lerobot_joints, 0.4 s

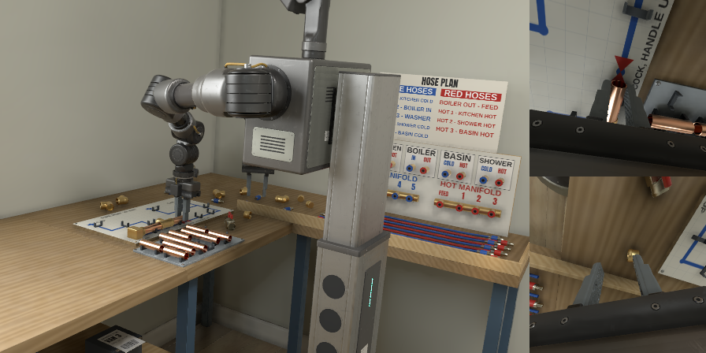R joints 93 41 -119 132 -67 -16 -126, 370 -271 92, 0 0 -100, 84 55 0, 42. L joints 85 -13 -122 66 -60 8 -96, 509 -45 23, 0 0 -100, -100 -2 0, 20. Torso joints 774. Base. Camera -640 1303 542, 52 -83 -20, -84 -54 7
{"right_j1.pos": 93.2, "right_j2.pos": 40.8, "right_j3.pos": -119.2, "right_j4.pos": 131.8, "right_j5.pos": -67.4, "right_j6.pos": -15.8, "right_j7.pos": -126.2, "right_grip.pos": 39, "left_j1.pos": 85.4, "left_j2.pos": -13.5, "left_j3.pos": -122.1, "left_j4.pos": 66.4, "left_j5.pos": -59.6, "left_j6.pos": 7.9, "left_j7.pos": -95.6, "left_grip.pos": 18, "t1.pos": 773.6, "forward.pos": 0.0, "left.pos": 0.0, "turn_left.pos": 0.0}

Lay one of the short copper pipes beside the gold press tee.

{"right_j1.pos": 93.2, "right_j2.pos": 40.7, "right_j3.pos": -119.2, "right_j4.pos": 131.8, "right_j5.pos": -67.4, "right_j6.pos": -15.8, "right_j7.pos": -126.1, "right_grip.pos": 39, "left_j1.pos": 85.6, "left_j2.pos": -12.8, "left_j3.pos": -122.0, "left_j4.pos": 67.3, "left_j5.pos": -59.6, "left_j6.pos": 7.6, "left_j7.pos": -95.5, "left_grip.pos": 0, "t1.pos": 773.6, "forward.pos": 0.0, "left.pos": 0.0, "turn_left.pos": 0.0}
